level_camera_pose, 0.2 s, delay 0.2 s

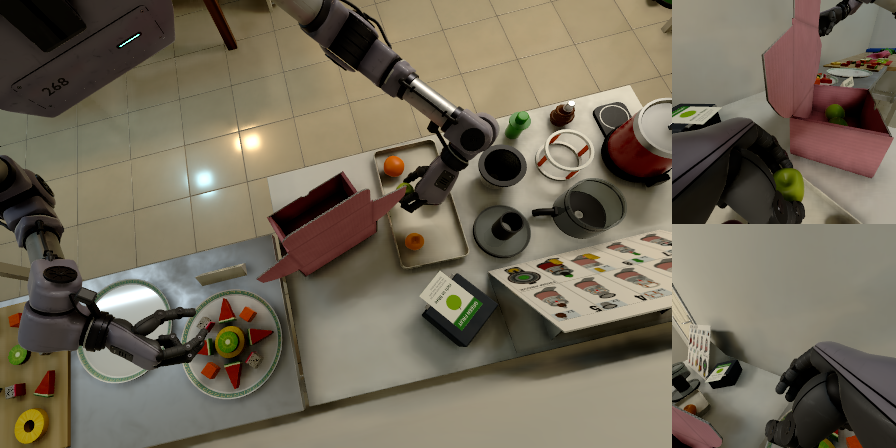R -336 690 29, 64 64 43, 56 0 -83, 31, tips 15 24 124, 22 69 125, 5 69 125, -11 40 66, -27 38 60. L 81 867 352, -52 84 16, 32 1 95, 35, tips 15 -18 125, 22 -67 125, 5 -69 125, -11 -41 60, -27 -38 55. Base. Camera 938, -10 95 30, 99 10 0
R416673257564564543556500417031t500500500i500500500m500500500r500500500l500500500 L520717338448584516532501595035t500500500i500500500m500500500r500500500l500500500 B500500500

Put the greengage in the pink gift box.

R416673258564564543556500417031i500500501r500500501 L505709345463592509524501597019t500487498i499507498m500507498r500499497l500499497
